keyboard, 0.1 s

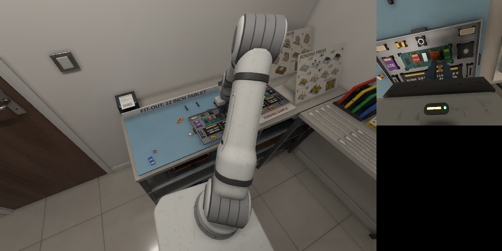R 196 643 602, 0 100 0, 94 0 33, 15. Base. Head -17 52. Camera 697, 0 78 62, 100 0 0

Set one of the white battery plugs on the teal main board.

> a1 f2 s3 q1 x5
